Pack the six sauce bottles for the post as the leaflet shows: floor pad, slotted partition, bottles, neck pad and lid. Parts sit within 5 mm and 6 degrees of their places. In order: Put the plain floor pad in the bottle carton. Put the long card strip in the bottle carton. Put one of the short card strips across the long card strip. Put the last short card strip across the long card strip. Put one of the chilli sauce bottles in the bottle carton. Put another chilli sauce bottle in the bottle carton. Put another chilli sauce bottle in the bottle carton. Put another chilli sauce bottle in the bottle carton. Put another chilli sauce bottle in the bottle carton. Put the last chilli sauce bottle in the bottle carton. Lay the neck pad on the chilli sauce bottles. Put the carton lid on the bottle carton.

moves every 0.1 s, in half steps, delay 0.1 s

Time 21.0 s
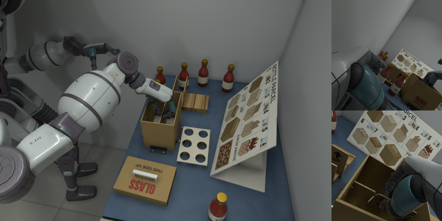C546 R491664405505600499597495476012t521541653i530573655m506573654e404616312 L421659485547528416412523458119t521513652i530370654m506370654e262674505

Rt501500500m500504501
R500482500t500501500i499501500
R500454500m500502501e511480496
R505424507e523476504
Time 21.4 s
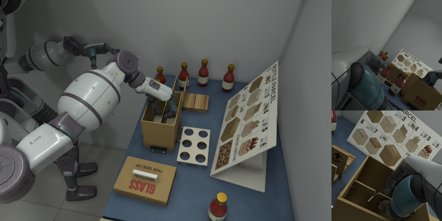C546 R491660406505600499597495476014t521541653i530575655m506576655e404614311 L421659485547528416412523458119t521513652i530370654m506370654e262674505

R511410518496500502500m500499500e541484520
R527426542490500505500e566504553
R547464574483498507500e594526594
R560496598479498508500e605534623
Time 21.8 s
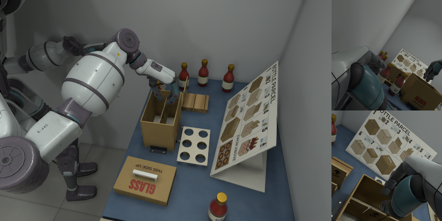C546 R496645413503600493597495477013t521541653i529575655m506575655e417614321 L420659484547528417412523458119t521513652i530370654m506370654e262674505

R564512605476498509500
R563514604475498507500
R558522600476496506500
R551526588479496506500
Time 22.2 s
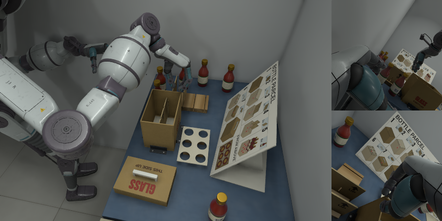C546 R509648433497597477598498479013t521541653i529575655m506575655e436619348 L421659485547528416412523458119t521513652i530370654m506370654e262674505

R541528568483498504500
R527522545490498502500e528498556
R512514519
R503502503
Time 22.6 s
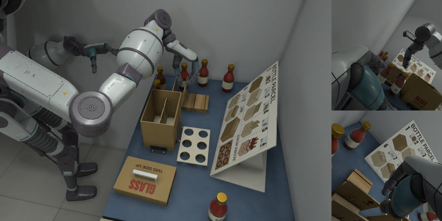C546 R515652443495595469598499481013t521541653i529575655m506575655e442619361 L421659485547528416412523458119t521513652i530370654m506370654e262674505

hold
hold
hold
hold
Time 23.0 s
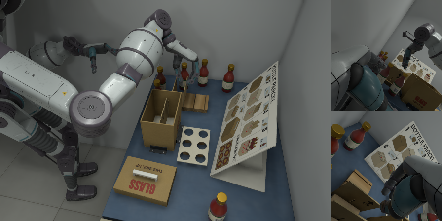C546 R515652443496595469598498481013t521541653i529575655m506575655e442619361 L421659485547528416412523458119t521513652i530370654m506370654e262674505

R501502501
hold
R500502500
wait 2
R500518500t500498500i500502500m500502500
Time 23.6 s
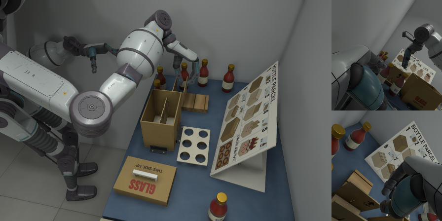C546 R515653443496595469598498481013t521541653i529575655m506575655e442619361 L421659485547528416412523458119t521513652i530370654m506370654e262674505

R500536500t500496500i500504500m500503500
R500548500m500503500
R503542500499500499500
R501538499
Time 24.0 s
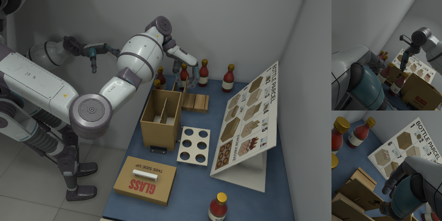C546 R515661443496595469598498481020t521538653i530578655m506578655e440623362 L421659485547528416412523458119t521513652i530370654m506370654e262674505

R500532500
R500518500
hold
hold
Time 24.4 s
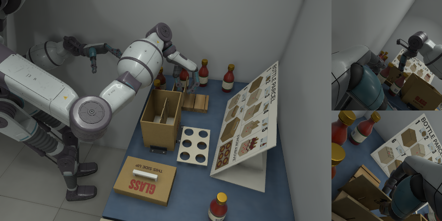C546 R515665443496595469598498481021t521537653i530578655m506578655e439625362 L421659485547528416412523458119t521513652i530370654m506370654e262674505

hold
hold
hold
R499498499
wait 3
Rt500502500i500498500m500498500
Rt500505500i500495500m500494500
